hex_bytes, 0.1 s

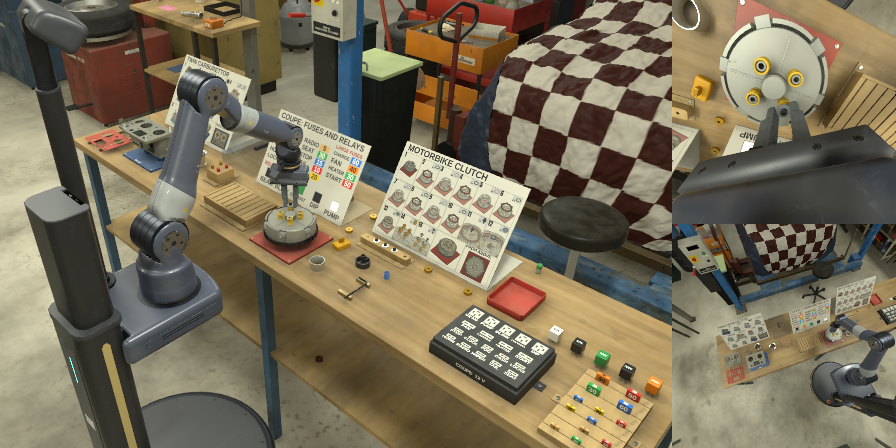R -136 983 1628, 0 100 0, -99 0 13, 19. Base. Camera 1099, 0 55 84, 100 0 0

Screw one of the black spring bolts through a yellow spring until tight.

8008008008087F9968B09800800800
